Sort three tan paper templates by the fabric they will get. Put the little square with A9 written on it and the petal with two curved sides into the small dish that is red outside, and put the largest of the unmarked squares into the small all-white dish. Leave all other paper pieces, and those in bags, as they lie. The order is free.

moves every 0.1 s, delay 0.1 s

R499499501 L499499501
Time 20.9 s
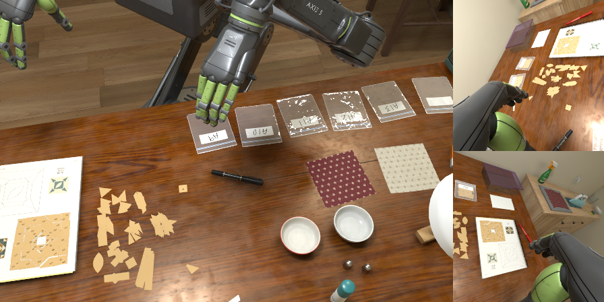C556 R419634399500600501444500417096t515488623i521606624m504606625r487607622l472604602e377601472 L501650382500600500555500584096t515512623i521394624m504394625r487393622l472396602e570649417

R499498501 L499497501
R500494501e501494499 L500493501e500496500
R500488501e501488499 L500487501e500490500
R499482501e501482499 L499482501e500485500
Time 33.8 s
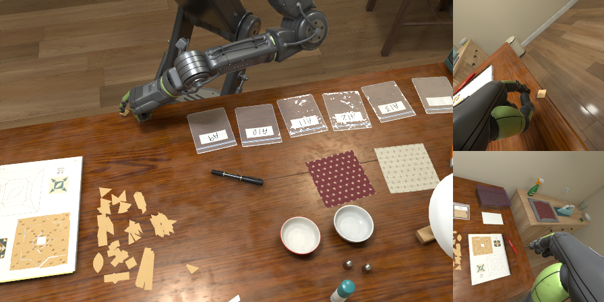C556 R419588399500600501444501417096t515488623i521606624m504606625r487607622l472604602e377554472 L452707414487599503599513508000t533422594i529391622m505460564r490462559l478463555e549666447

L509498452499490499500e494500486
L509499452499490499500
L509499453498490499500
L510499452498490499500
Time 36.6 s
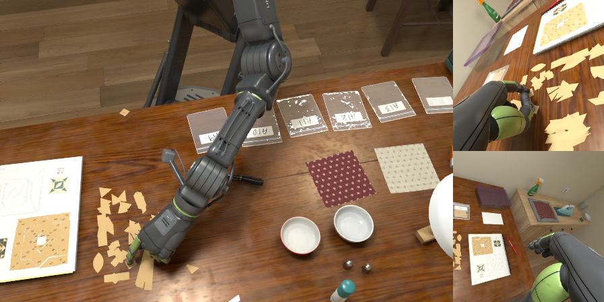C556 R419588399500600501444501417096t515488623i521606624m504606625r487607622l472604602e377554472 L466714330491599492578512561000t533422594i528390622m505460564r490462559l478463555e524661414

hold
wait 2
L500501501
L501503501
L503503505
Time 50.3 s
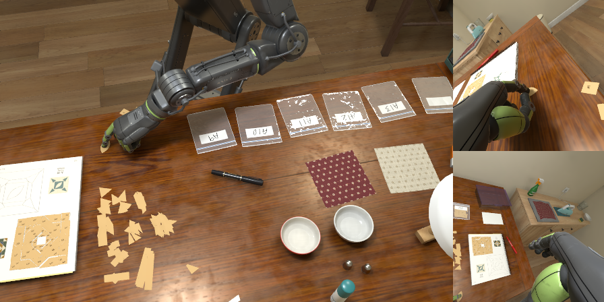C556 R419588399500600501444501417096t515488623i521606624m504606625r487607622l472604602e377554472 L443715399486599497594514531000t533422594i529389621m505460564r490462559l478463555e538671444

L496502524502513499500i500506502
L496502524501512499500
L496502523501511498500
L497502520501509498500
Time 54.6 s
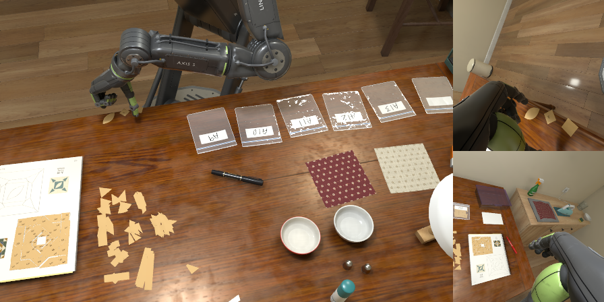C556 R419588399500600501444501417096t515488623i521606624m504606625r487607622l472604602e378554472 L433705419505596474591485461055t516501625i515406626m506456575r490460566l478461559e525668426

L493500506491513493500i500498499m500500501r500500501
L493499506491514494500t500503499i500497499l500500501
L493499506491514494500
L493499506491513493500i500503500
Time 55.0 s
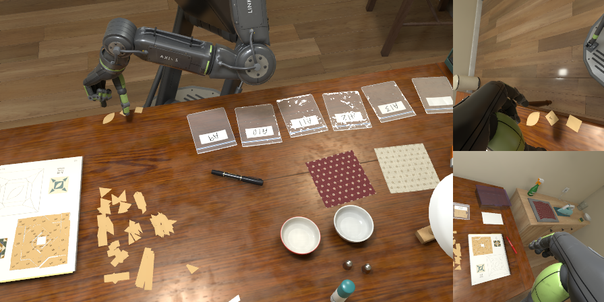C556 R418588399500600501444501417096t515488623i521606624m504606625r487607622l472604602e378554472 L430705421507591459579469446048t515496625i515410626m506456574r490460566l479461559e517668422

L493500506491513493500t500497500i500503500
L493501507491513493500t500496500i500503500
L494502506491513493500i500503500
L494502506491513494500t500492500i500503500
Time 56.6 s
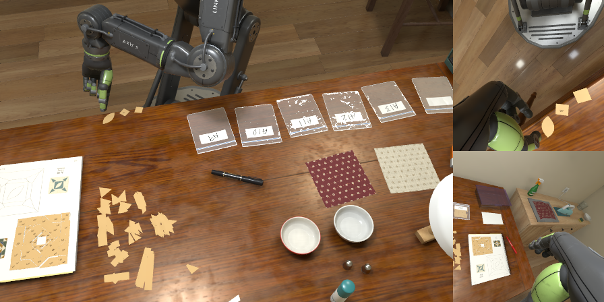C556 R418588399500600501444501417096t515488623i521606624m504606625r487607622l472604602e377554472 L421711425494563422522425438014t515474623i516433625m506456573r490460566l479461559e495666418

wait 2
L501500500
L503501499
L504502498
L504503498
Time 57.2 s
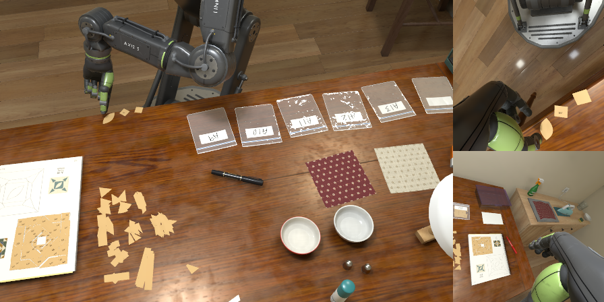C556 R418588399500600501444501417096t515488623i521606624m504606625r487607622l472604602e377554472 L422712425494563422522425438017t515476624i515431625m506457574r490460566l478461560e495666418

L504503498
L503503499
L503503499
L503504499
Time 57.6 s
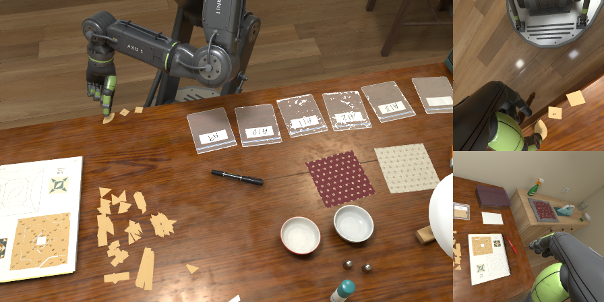C556 R418588399500600501444501417096t515488623i521606624m504606625r487607622l472604602e377554472 L423713424494563422522425437017t515476624i515431625m506457574r490460566l478461560e497666418

L501503500
L500503501
L500502501
L500502501
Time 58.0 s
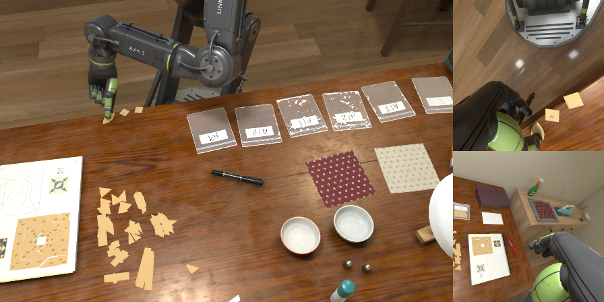C556 R418588399500600501444501417096t515488623i521606624m504606625r487607622l472604602e377554472 L424715423494563422522425438017t515476624i515431625m506457574r490460566l478461560e498666418

L500499501
hold
hold
hold
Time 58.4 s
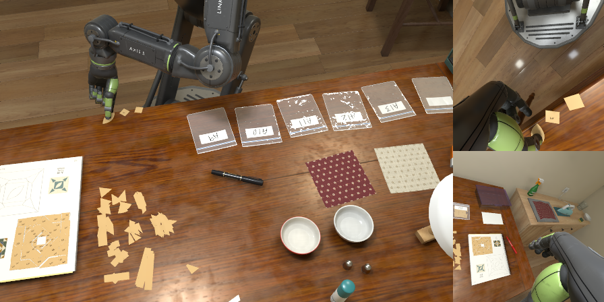C556 R418588399500600501444501417096t515488623i521606624m504606625r487607622l472604602e377554472 L424716423494563422522425438018t515476624i515431625m506457574r490460566l478461560e498666418

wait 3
L501500501
hold
L500500504t500495499i500505499m500500499r500500499l501500499
L499499506t500496500i500503500m500500501r499500500l501500500
L499498507t501494499i501504499m500500499
L499498507t501496500i500502500m500500501
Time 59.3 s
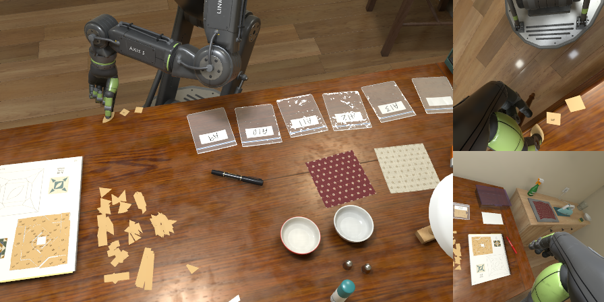C556 R418588399500600501444501417096t515488623i521606624m504606625r487607622l472604602e377554472 L424716424494563422522425438016t514476624i515434625m506457574r490460566l479461559e498666419

L499498505t501500500i500499500
Lt501494499i500504499m500500499r501500499l500500499
L500498501t500497500i499501500m500499500r501500500l500501500
Lt500494499i500503499m500500499l500500499
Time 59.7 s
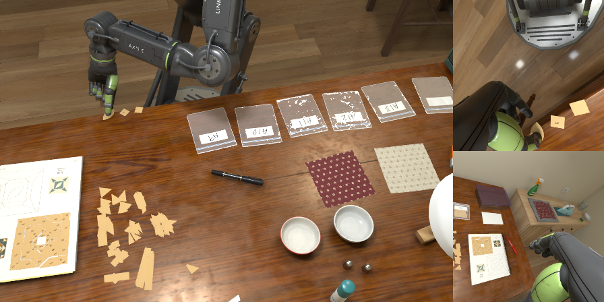C556 R418588399500600501444501417096t515488623i521606624m504606625r487607622l472604602e377554472 L423715426494563422522425438013t515474624i516435625m506457574r490460566l479461559e497667419

Lt501487497i501509498m500500497r500500497l500500498
Lt500498500i500500501m500500501r499500500l501500500
Lt501495499i500501500m500500499r500500498l500500499
Lt501492498i500503499m500500497r500500497l501500497
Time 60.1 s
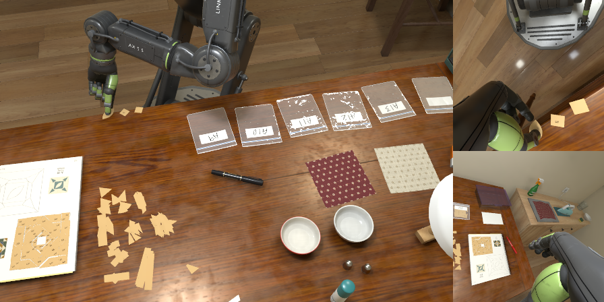C556 R418588399500600501444501417096t515488623i521606624m504606625r487607622l472604602e377554472 L423715426494563422522425438006t515470624i516441624m507457572r490460564l479461558e497667419

L500499500t501494499i500503499m500500497r500500497l501500497
Lt501492498i500503499m500500497r500500497l501499498
L500499500t501495499i500500501m500500497r500500497l500499498
L500499500t501493499i500502500m500500497l500500498
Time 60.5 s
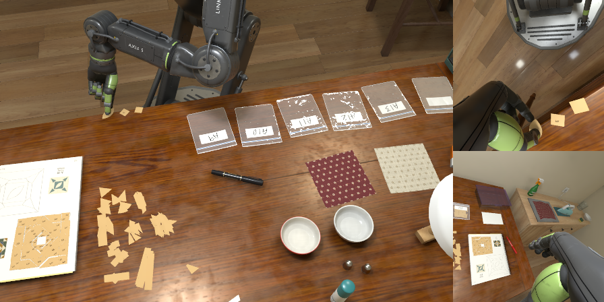C556 R418588399500600501444501417096t515488623i521606624m504606625r487607622l472604602e377554472 L423714426494563422522425438004t515469623i516443623m507456570r490460561l479461555e497667419

L500498500t501492499i500502500m500500497r500499497l500500498
L500498500t501492498i501503499m500500497l500499498
L500498500t501492498i501503499m500500497r500499498
Lm500499498r500499498l500499499
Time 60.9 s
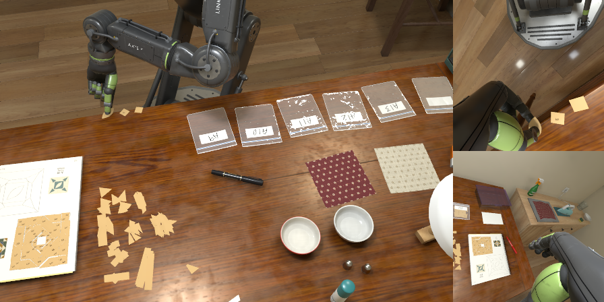C556 R418588399500600501444501417096t515488623i521606624m504606625r487607622l472604602e377554472 L423714426494563422522425438000t515465623i517445623m507456566r490459558l479460553e497666419

L501498500m500499498l500499499
L501498500r499499499
L500498500t500495499r499498499
L500498500i499502500
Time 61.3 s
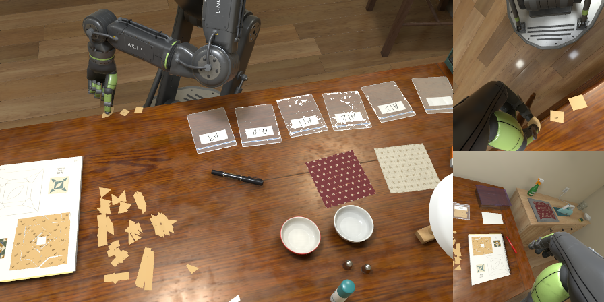C556 R418588399500600501444501417096t515488623i521606624m504606625r487607622l472604602e377554472 L423713425494563422522425438000t516462623i517447623m507455563r490458556l478458551e497666418

L500497500
L500497500t500496499i500503500
L500497501t501495499i501504499
L500496501
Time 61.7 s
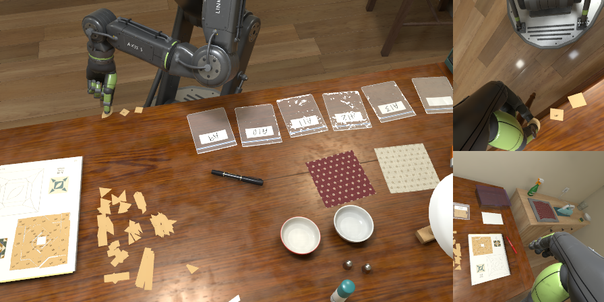C556 R418588399500600501444501417096t515488623i521606624m504606625r487607622l472604602e377554472 L423712425494563422522425438000t515460623i517446624m507455563r490457556l478458551e497666418

L500495502i501504499
L500495502t500494498
L500494501i500505498
L500494501
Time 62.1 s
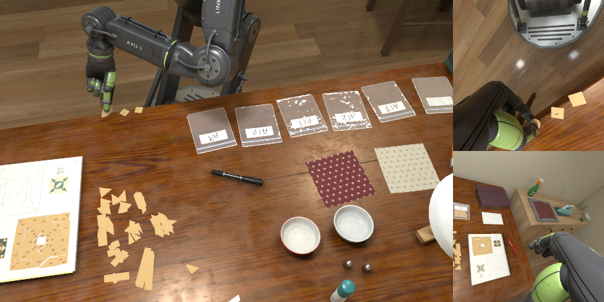C556 R418588399500600501444501417096t515488623i521606624m504606625r487607622l472604602e377554472 L423711425494563422522425437000t516460623i517446624m507455563r490457556l478458551e497666418

L500494501
L500495500
hold
hold
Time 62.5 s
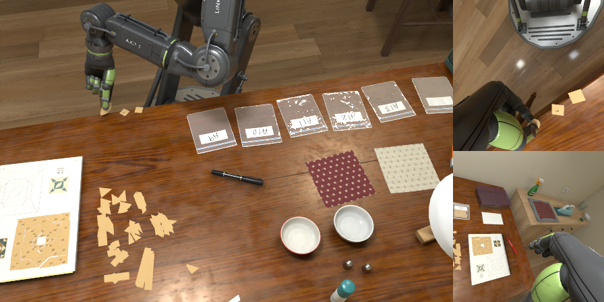C556 R418588399500600501444501417096t515488623i521606624m504606625r487607622l472604602e377554472 L423709425494563423522425437000t515460623i517446624m507455563r490457556l478458551e496665417

hold
hold
hold
L501500501
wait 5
L501495497t501495499i501504499
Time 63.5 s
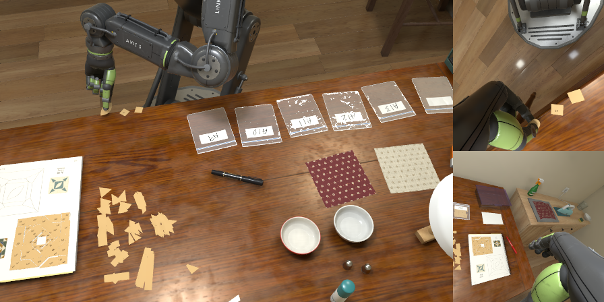C556 R418588399500600501444501417096t515488623i521606624m504606625r487607622l472604602e377554472 L423709425494563422522425438000t515460623i517446624m507455563r490457556l478458551e496665417

L502489491t501496499i501503499
L504477480501499500500t500497499i500503499
L509467471503498500500t500497499m500500501r500501501
L521471468504496500500l501500501
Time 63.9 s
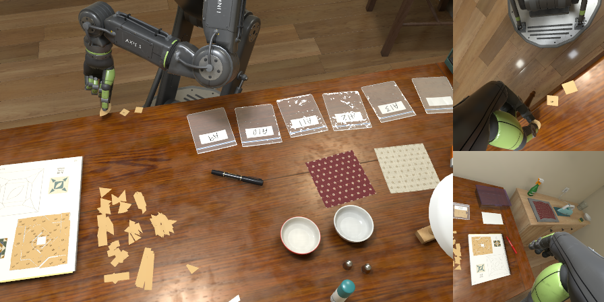C556 R418588399500600501444501417096t515488623i521606624m504606625r487607622l472604602e377554472 L424704420494563423522425437000t515460623i517446624m507455563r490457556l478458551e498663414

L533482468504495500500t500498499i500502499m500500502r500501501
L540491469504495500500i500502500r500500501
L543496470505495501500r500500501l500501501
L544498471505495501500m500500501
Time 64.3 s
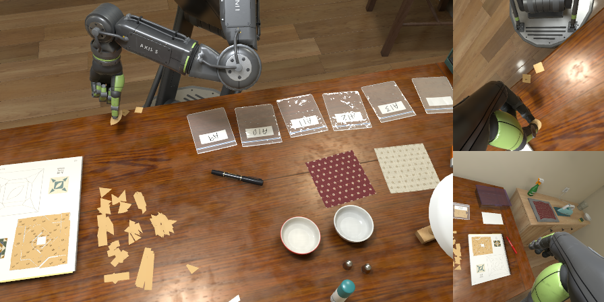C556 R418588399500600501444501417096t515488623i521606624m504606625r487607622l472604602e377554472 L437695406498568427526430434000t515460623i517446624m507455564r490458557l479458552e512656407

L544499472504495500500r500500501
L543499472504495500500
L543498471505495500500
L543498471504495501500
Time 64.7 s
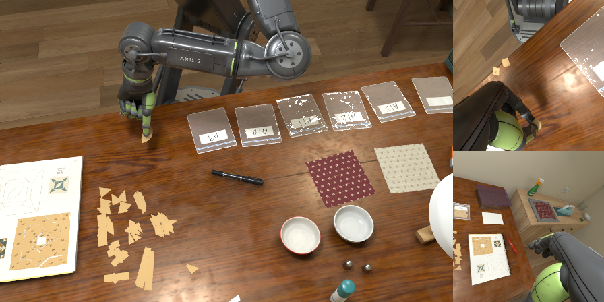C556 R419588399500600501444501417096t515488623i521606624m504606625r487607622l472604602e377554472 L457695393503573432532435431000t515461623i516446624m507455565r490458558l478459553e534646405

L543498471504495501500
L543498471504495500500
L543498471504494500500
L543498471504494501500m500501501
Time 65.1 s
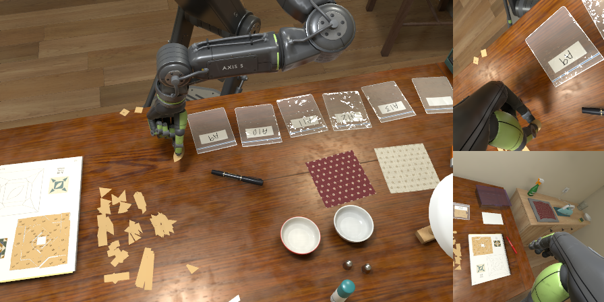C556 R419588399500600501444501417096t515488623i521606624m504606625r487607622l472604602e377554472 L476695380507578438538440429000t515461623i516446624m507455565r490458558l478459553e551633407

L544498471505495501500
L544498471505496500500
L544498471504495500500
L543498471504495500500
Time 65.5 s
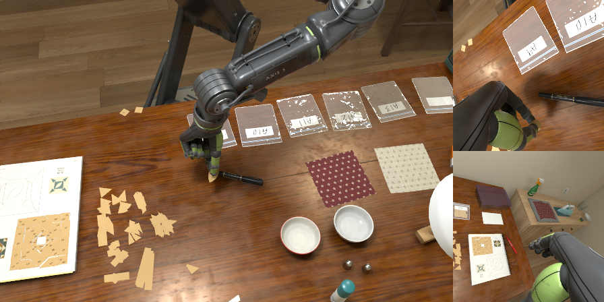C556 R419588399500600501444501417096t515488623i521606624m504606625r487607622l472604602e377554472 L496695367510583445544447428000t515461623i516446624m507456566r490458558l478459553e561621410

L544498471504495500500
L544498471504495500500
L544498471504495500500
L543498472504495500500
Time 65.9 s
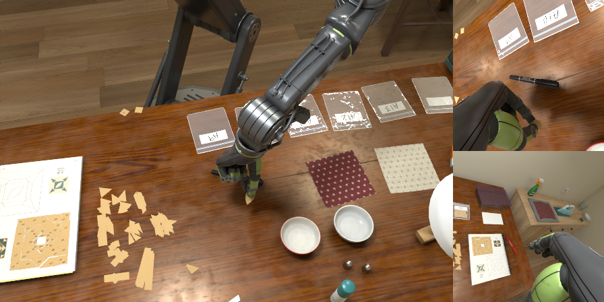C556 R419588399500600501444501417096t515488623i521606624m504606625r487607622l472604602e377554472 L515695354513587452550452428000t515461623i516446624m507456566r490458558l478459553e563617411

L543498472503496500500
L539499474502497500500
L533502479502498499500
L524503486501499499500
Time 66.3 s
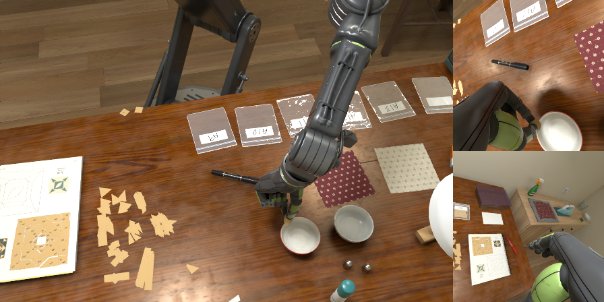C556 R419588399500600501444501417096t515488623i521606624m504606625r487607622l472604602e377554472 L534696341515590458555457428000t515461623i516446624m507456566r490458558l478459553e560620409

L515504492
L506502497
L501500500
hold
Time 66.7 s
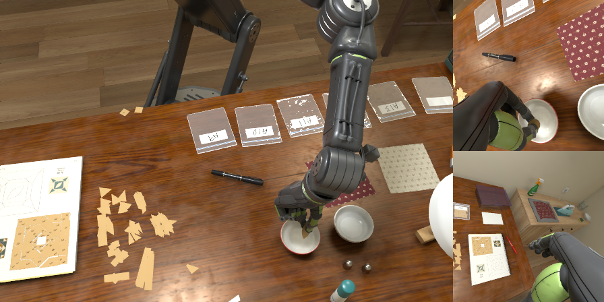C556 R419588399500600501444501417096t515488623i521606624m504606625r487607622l472604602e377554473 L541698336515590459555458428000t515460623i516446624m507456566r490458558l478459553e556623407

hold
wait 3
L500497502
hold
hold
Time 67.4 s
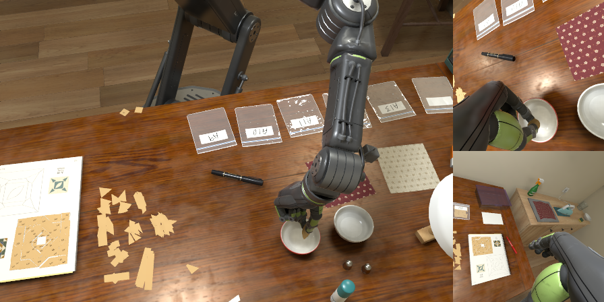C556 R419588399500600501444501417096t515488623i521606624m504606625r487607622l472604602e377554473 L541698336516590459555458428000t515460623i516446624m507456566r490458558l478459553e556623407

hold
L497505502t500498500i500501500r500500501l501500501
L495512502t500499500i500499500m499500501
L495514502m499500502r500501502l501500502
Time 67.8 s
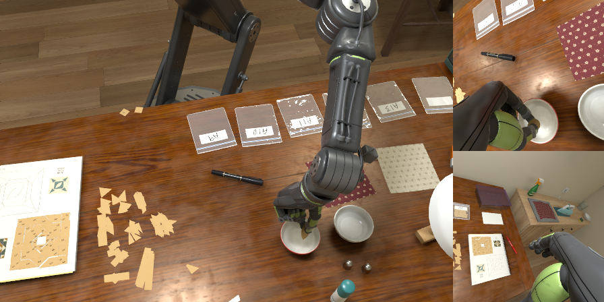C556 R419588399500600501444501417096t515488623i521606624m504606625r487607622l472604602e377554473 L540700337515590459555458428000t515460623i516446625m507456566r490458559l479459553e556624407

L497513502m500500502r500501502l500501502
L498510502t501500500m500500502r500501502
L499506502m500500502
L500502502m500500502r500500501l501500501
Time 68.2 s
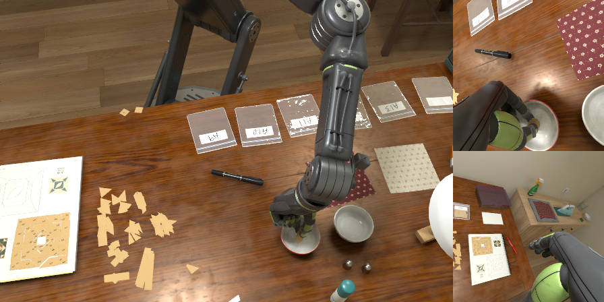C556 R419588399500600501444501417096t515488623i521606624m504606625r487607622l472604602e377554472 L539705337515590459555458428000t515460623i516445625m506456569r490459561l478460556e554627406

L500500502t500501500r500500501
Lt500502501i500498501m500500502r500500502l500500502
Lt499505501i499495501m500500502r500500502
Lt500507501i499494501m500500502r500500502l500500502
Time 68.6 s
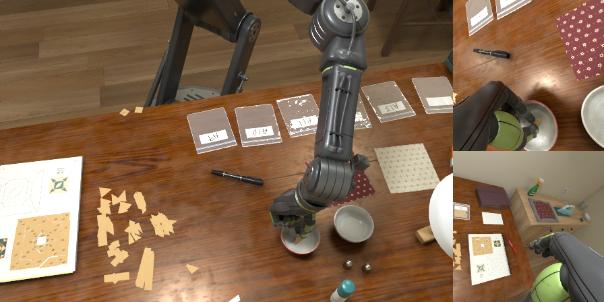C556 R419588399500600501444501417096t515488623i521606624m504606625r487607622l472604602e377554472 L539706337515590459555458428000t515462624i516444625m506456571r490459563l479460557e553628406

Li499495500m500500502r500500502l500500502
Lt500503500m500500502
Lr500501501
Lr500501501
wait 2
L500492501
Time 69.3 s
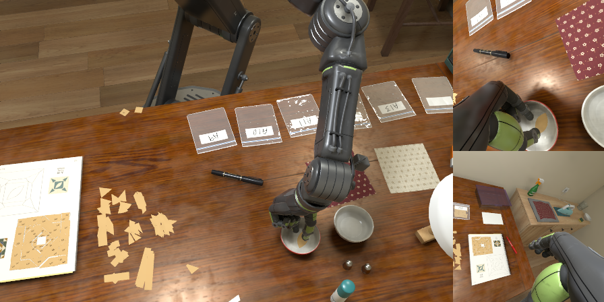C556 R419588399500600501444501417096t515488623i521606624m504606625r487607622l472604602e377554472 L539706337515590459555458428005t515468624i515439625m506456574r490460566l478461559e553628406

L498484503
L489474511
L478470521
L468479529498502500500
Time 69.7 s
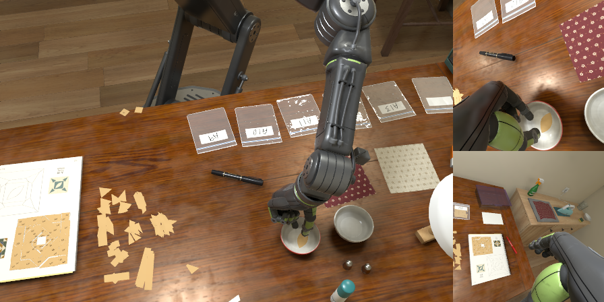C556 R419588399500600501444501417096t515488623i521606624m504606625r487607622l472604602e377554473 L537700338516590459555458428005t515468624i515439625m506456574r490460566l478461559e557624407

L462493534496504500500t500501500i500499500
L459501537495505500500
L458502538495506500500t500502500i500498500
L459502538496506500500t500501500
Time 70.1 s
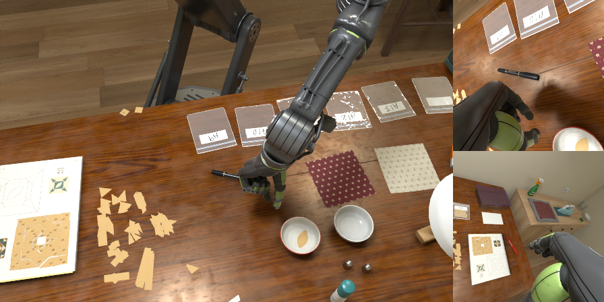C556 R419587399500600501444501417096t515488623i521606624m504606625r487607622l472604602e377554473 L522695352515587453551453428006t515468624i516438625m506456574r490460566l478461559e564615412

L459502537496506500500t500501500
L459502537495506500500t500501500
L459502538495505500500i499499500
L460501537495505500500t500501500
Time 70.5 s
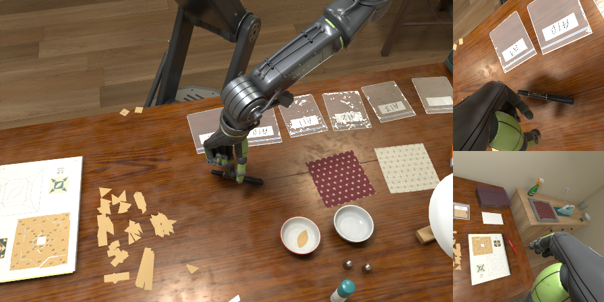C556 R419588399500600501444501417096t515488623i521606624m504606625r487607622l472604602e377554472 L504696367511583445544446428008t515470624i516437625m506456574r490460566l478461559e565616413

L460501537495506500500t500502500i499498500
L460502537495506500500i500498500
L460502536495505499500i500498500
L460502536495505499500e473535494
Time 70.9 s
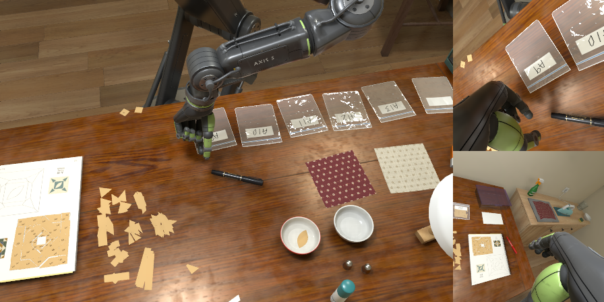C556 R419588399500600501444501417096t515488623i521606624m504606625r487607622l472604602e377554472 L487697383507578438538440430011t515472624i515435625m506456574r490460566l478461559e560627412

L459502536495506499500t501501500i500498500
L460502537495506499500i500499500
L460502537495506500500t500501500
L460502536495506500500
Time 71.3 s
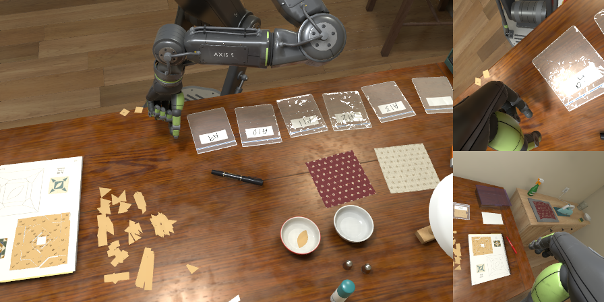C556 R419588399500600501444501417096t515488623i521606624m504606625r487607622l472604602e377554472 L469698398503573431532434432012t515472624i515434625m506456574r490460566l478461559e546644410

L460502536495506499500
L461502536495505499500
L461502536495505499500
L460503536495505499500
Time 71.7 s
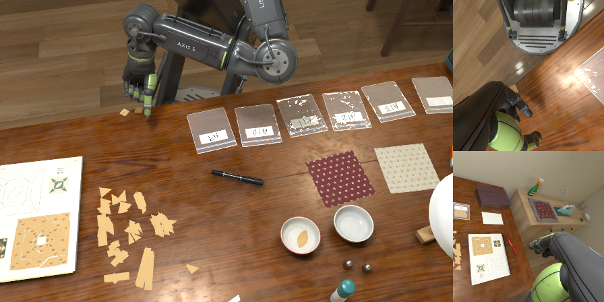C556 R419588399500600501444501417096t515488623i521606624m504606625r487607622l472604602e377554472 L451699413497567426526429435013t515473624i515434625m506456574r490460566l478461559e526659412

L462505534496504500500
L470514526497503500500
L479522517
L489522507
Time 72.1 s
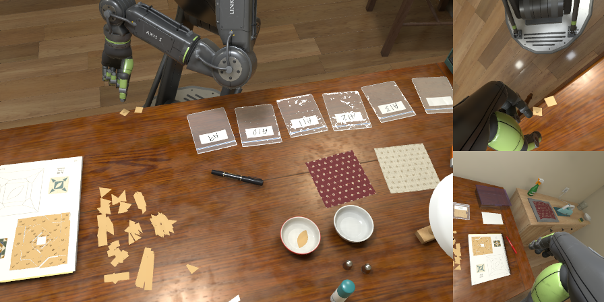C556 R418588399500600501444501417096t515488623i521606624m504606625r487607622l472604602e378554472 L435702427494562422521424438013t515473624i515434625m506456574r490460566l478461559e506667419

L497516501501500501500
L501509500
hold
hold
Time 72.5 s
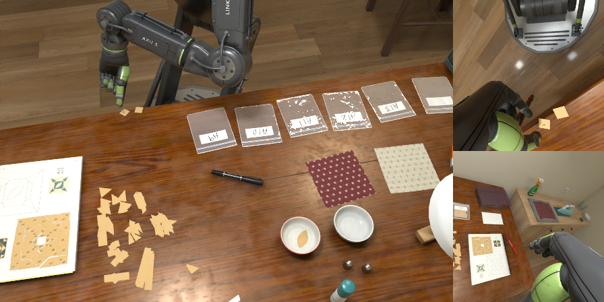C556 R418588399500600501444501417096t515488623i521606624m504606625r487607622l472604602e378554472 L432710428494563422522425438013t515473624i515434625m506456574r490460566l478461559e505669421

hold
L501500500
L502502499
L502503498
L502503498
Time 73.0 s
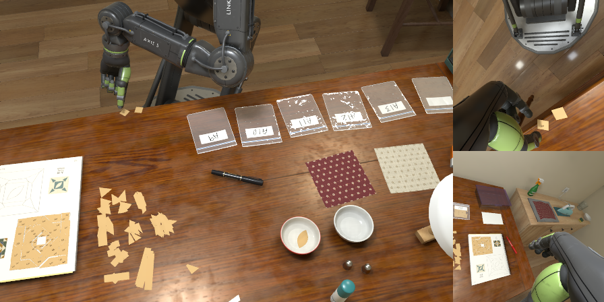C556 R418588399500600501444501417096t515488623i521606624m504606625r487607622l472604602e377554472 L432711428493563422522425438013t515473624i515434625m506456574r490460566l478461559e506668421

L503504499
L503504499
L502504499
L501504500
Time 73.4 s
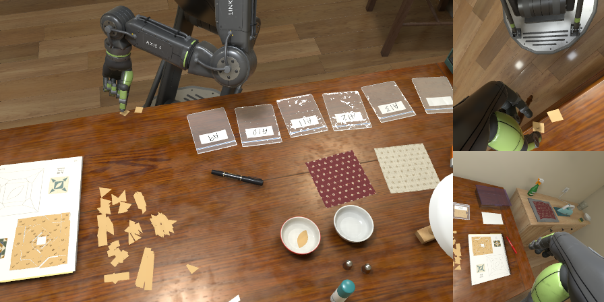C556 R418588399500600501444501417096t515488623i521606624m504606625r487607622l472604602e377554472 L433713427494563422522425438013t515473624i515434625m506456574r490460566l478461559e507668421

L501504501
L500503501
L500502501
L500502501
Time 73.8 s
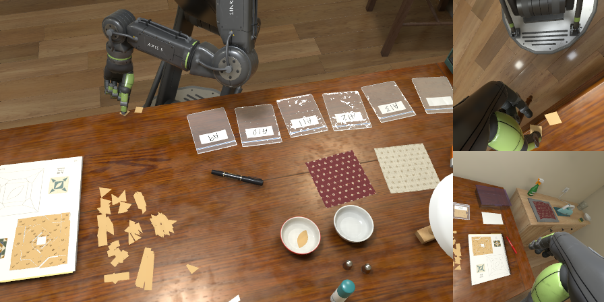C556 R418588399500600501444501417096t515488623i521606624m504606625r487607622l472604602e377554472 L434715427493563422522425438013t515473624i515434625m506456574r490460566l478461559e508668421

L500503501
L500499501
hold
L500498500t501498500
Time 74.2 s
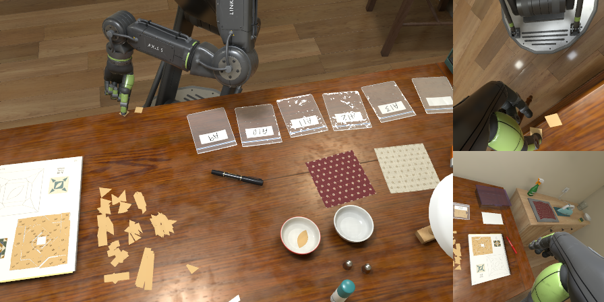C556 R419587399500600501444501417096t515488623i521606624m504606625r487607622l472604602e378554472 L434715427493562422522425438015t514475624i515434625m506456574r490460566l478461559e508669421

hold
hold
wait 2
L500500501
L500501501t500498500
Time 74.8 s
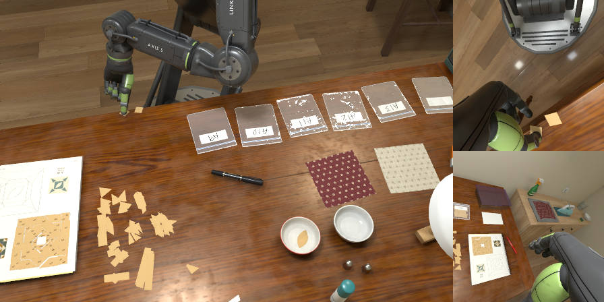C556 R418588399500600501444501417096t515488623i521606624m504606625r487607622l472604602e378554472 L434715427493563422522425438013t515473625i515434625m506456574r490460566l478461559e508668421

L500500502t500499500
L500499503t500498500
L500499503t501493498i501505499m500500499r500500499l501500499
L500499503t501497499i500502500m499500500r500499500l501500500
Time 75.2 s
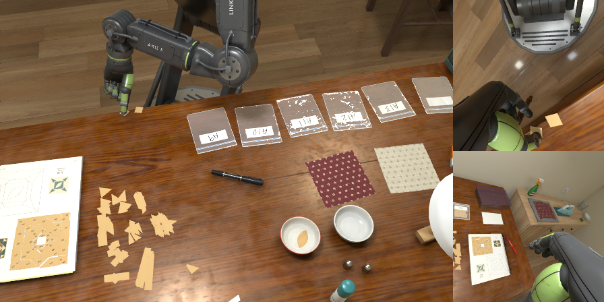C556 R418588399500600501444501417096t515488623i521606624m504606625r487607622l472604602e378554472 L434715427493562422522425438014t515474625i515434625m506456574r490460566l478461559e508669421

L500500503t501494499i500503500m500500499
L500500503t501489498i500506498m500500497r500499498l500500498
Lt502484496i502512496r500500497
Lt500499500i499497501m500500502r500501501l500501501
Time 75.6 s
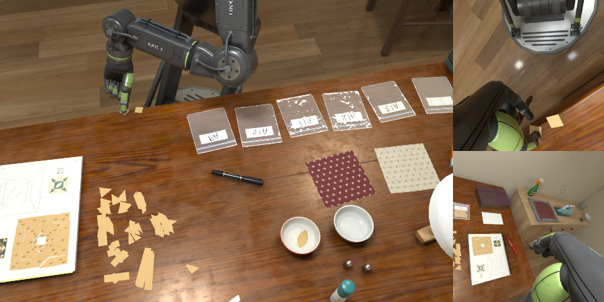C556 R419588399500600501444501417096t515488623i521606624m504606625r487607622l472604602e378554472 L434715428493562422522425438008t514472624i516441624m506456572r490459565l479460558e507669422

Lt501500500m500500502r500500502l500500502
Lm500500502r500500502l500500502
L500500500t501494500i500502500m500500501
Lt501496499
